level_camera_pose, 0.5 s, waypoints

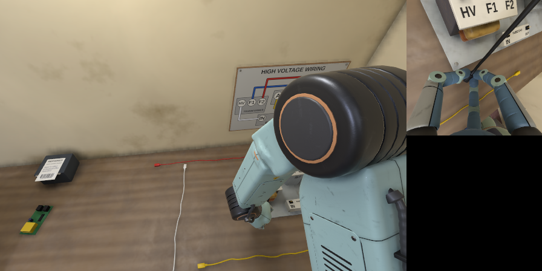R 215 677 284, 46 86 22, 72 -22 -66, 2, tips 0 -17 144, 4 2 146, -5 2 147. Base. Head 3 44. Camera 744, 0 70 72, 100 0 0
R554669321546586522572478434002t500500500i500500500m500500500 B500500500 E500500

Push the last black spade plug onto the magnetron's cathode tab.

R569670319517597515586493450053t500534475i458477446m542477444 E500501
